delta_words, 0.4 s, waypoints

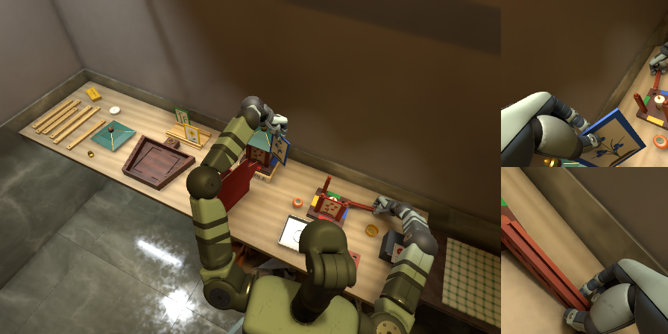R 607 1189 689, -22 98 4, 18 0 98, 8, tips 13 24 104, 13 52 105, 5 37 62, -8 34 55. L 132 773 731, 16 98 -14, -72 2 -69, 0, tips 12 -33 104, 14 -46 105, 6 -36 59, -8 -34 53. Base. Camera 1204, 3 79 61, 100 -3 0

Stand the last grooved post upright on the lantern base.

R right 1 up 34 close 8t500504499i500498499m500500498r500500498 L right 0t501497499i500502500m500500500r500500501 B500500500
